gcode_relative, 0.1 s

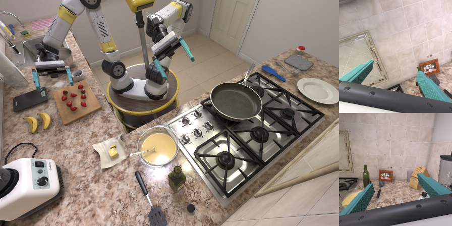R 463 -193 1282, 74 66 -10, 66 -70 26, 110. L 372 336 1381, 81 56 -17, 41 -76 -50, 110. Camera 844 415 1732, -58 -14 -80, -21 98 -2

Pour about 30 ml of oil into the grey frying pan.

T1 G91 G1 X-3.6 Y-22.3 Z-0.4 A0.0 B0.0 C-3.3 S110.0
T2 G91 G1 X20.4 Y-5.2 Z-7.8 A-0.3 B0.0 C2.0 S110.0
